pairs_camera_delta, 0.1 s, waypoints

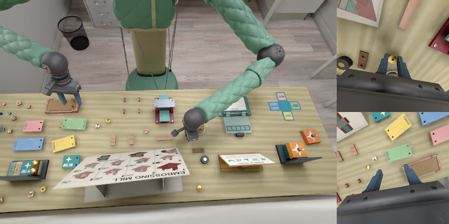R -447 -44 852, -8 68 73, -99 -11 -1, 59. L 98 116 938, -3 42 91, -21 -89 40, 24. Base. Camera 1722, 4 -42 -91

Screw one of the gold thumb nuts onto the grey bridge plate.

R: position x=+0 y=+0 z=+0 rotation rx=+0.2 ry=+0.3 rz=-0.3 | L: position x=-12 y=-40 z=-25 rotation rx=+0.8 ry=-9.2 rz=-19.9 grip=-11 | base forward=+0 left=+0 turn_left=+0.0
